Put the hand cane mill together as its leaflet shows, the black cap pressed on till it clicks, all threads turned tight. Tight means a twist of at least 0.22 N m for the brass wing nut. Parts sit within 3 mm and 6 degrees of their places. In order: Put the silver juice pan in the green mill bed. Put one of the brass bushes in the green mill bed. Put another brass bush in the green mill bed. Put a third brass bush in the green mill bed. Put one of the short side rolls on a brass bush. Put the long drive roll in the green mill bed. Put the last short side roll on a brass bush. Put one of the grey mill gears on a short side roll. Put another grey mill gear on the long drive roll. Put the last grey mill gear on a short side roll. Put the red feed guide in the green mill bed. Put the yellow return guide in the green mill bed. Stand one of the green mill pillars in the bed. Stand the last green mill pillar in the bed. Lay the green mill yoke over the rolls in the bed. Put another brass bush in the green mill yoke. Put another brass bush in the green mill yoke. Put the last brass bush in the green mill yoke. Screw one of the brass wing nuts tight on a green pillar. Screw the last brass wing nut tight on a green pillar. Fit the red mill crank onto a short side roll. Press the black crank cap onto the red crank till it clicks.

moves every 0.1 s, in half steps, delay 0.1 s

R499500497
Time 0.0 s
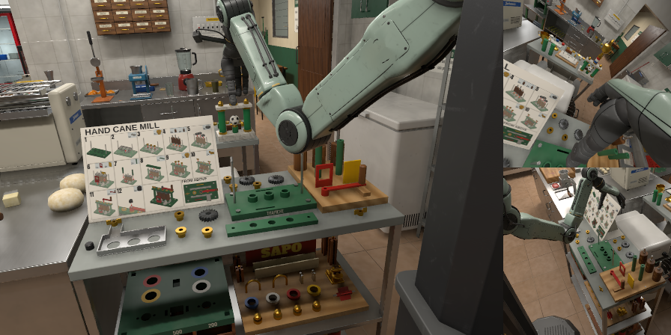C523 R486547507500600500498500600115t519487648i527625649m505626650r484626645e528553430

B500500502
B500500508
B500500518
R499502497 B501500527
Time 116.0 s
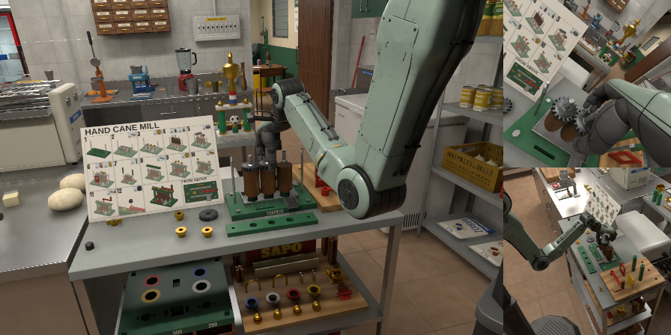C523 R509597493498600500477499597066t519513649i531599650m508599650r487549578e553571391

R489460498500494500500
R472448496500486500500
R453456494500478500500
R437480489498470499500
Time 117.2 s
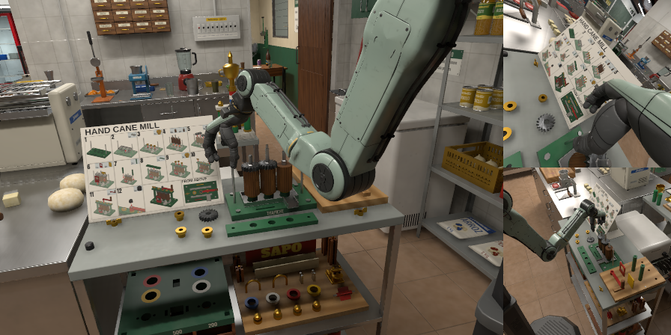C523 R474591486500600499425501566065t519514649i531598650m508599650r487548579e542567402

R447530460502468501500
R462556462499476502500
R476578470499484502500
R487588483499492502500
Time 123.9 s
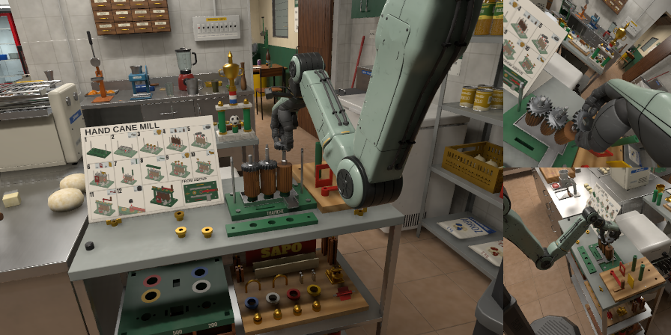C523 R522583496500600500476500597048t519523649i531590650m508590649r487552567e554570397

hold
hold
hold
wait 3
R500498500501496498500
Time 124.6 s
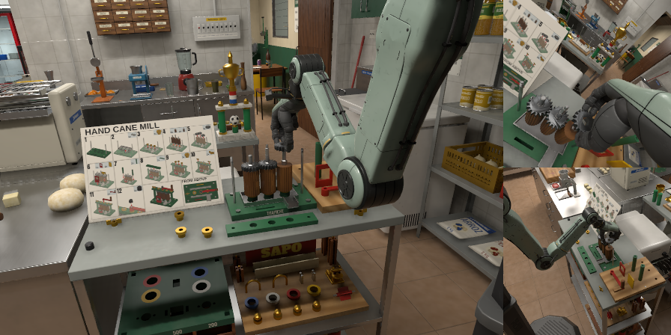C523 R522583496500600500476500597048t519523649i531590650m508590649r487552567e554570397

R498498499499492497500
R498500499499490497500
R500500500502490497500
R500500500502490497500
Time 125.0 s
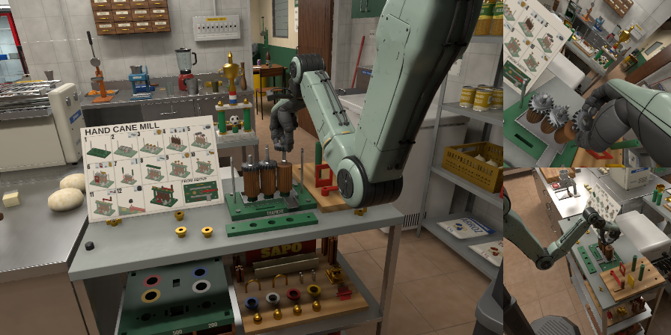C523 R522583496502600500470500596048t519523649i531590650m508590649r487552567e554570397

R501498498499492497500
hold
R500498500500498500500
hold
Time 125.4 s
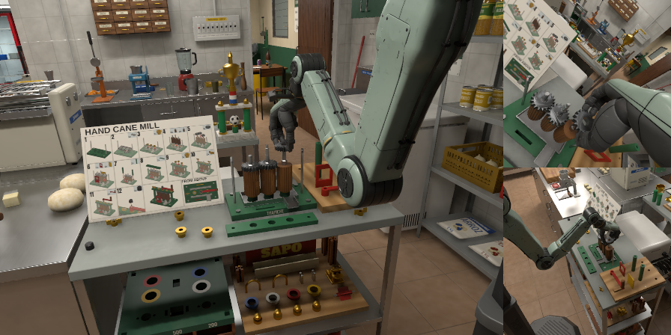C523 R522583496503600501466501594048t519523649i531590650m508590649r487552567e554570398

hold
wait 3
R500502500499498502500
R500502500497498505500
R503502499499498506500
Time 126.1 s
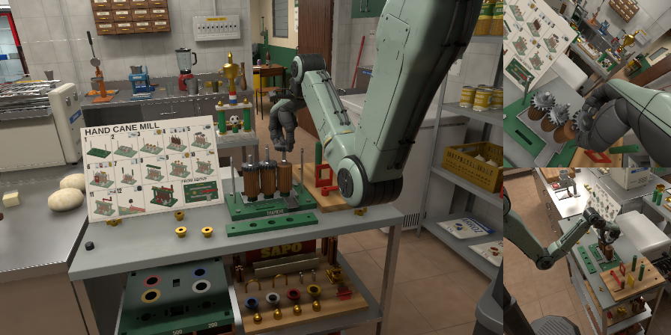C523 R522584496503600500465501594048t519523649i531590650m508590649r487552567e554570398

R503504499499496506500
R501510498
R500516500
R500522500
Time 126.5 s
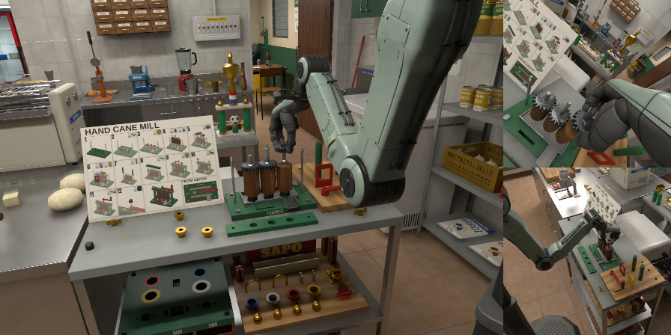C523 R522585496499600499463500593048t519523649i531590650m508590649r487552567e555570397

R500524500
R500522500
R500516500
R500506500
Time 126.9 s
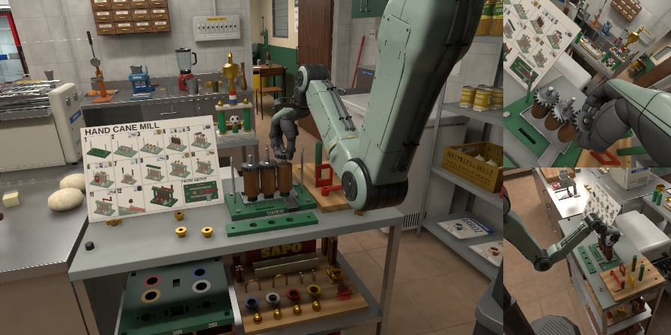C523 R522590496499600499463501593048t519523649i531590650m508590649r487552567e556571395

hold
hold
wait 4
R501500498
hold
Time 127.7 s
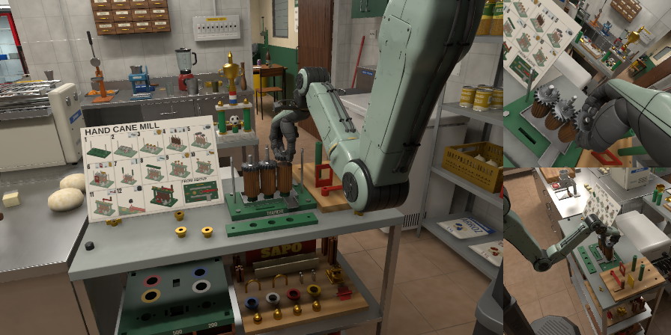C523 R522591496499600499463500593048t519523649i531590650m508590649r487552567e556571395

R500502500502500501500
R500506500
R500508500
R500506500
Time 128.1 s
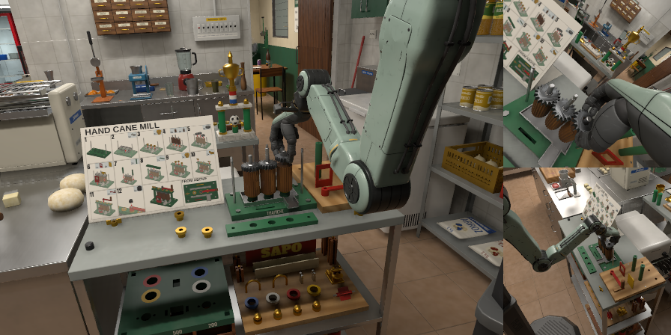C523 R522593496498600500463500593048t519523649i531590650m508590649r487552567e556571394

R498508499
R498508499
R500508500
R500508500
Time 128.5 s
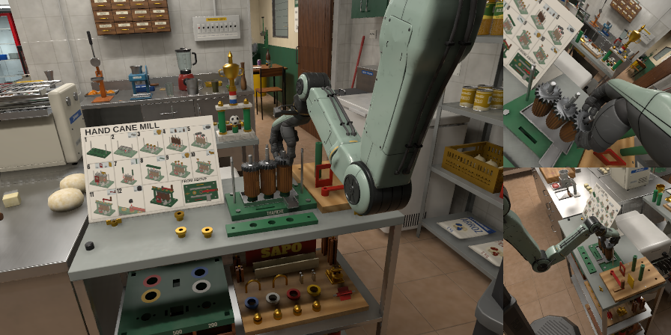C523 R522595496498600500463500593048t519523649i531590650m508590649r487552567e556571393

R500508500
R500506500
R501506498
hold
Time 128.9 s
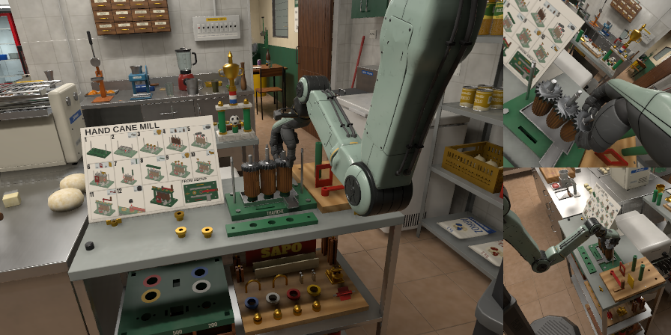C523 R522597496498600500463500593048t519523649i531590650m508590649r487552567e556571392

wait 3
Rt500512498i499493499m501494499
Rt500501500i500499500m500499500
Rt500499500i500501500m500501500
hold
Rt500500499i500501500m500501500
Rt500499500i500501500m500501500
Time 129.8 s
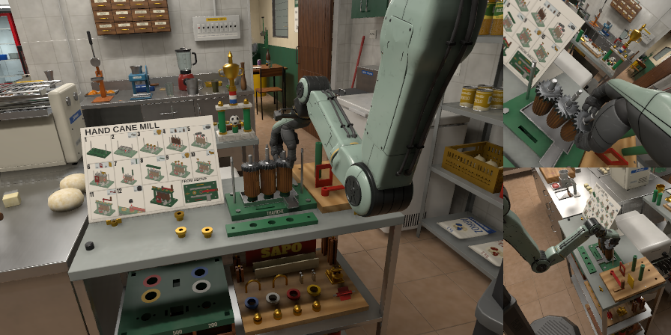C523 R522597496498600500463500593052t519520649i531592650m508592650r487552567e556571392

Rt500496500i500505500m500505500r500500501
Rt500493500i499508500m500508500r500498505
Rt501495500i499506500m500506500r500498506
Rt501498500i500502500m500501500r500499506
R500496500i500499500r500499507
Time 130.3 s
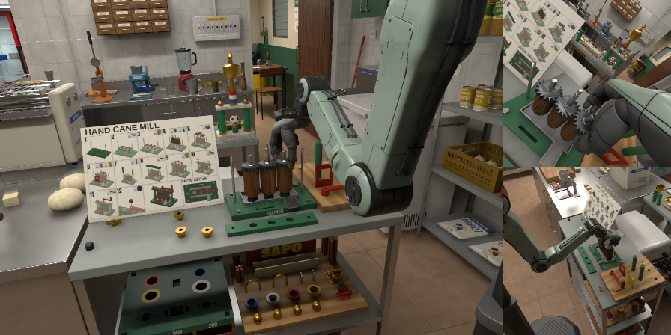C523 R522597496498600500463500593065t519515648i531598650m508599650r487550571e556571392

R500488500r500499506
R500484500r500498505
R500484500
R499488502
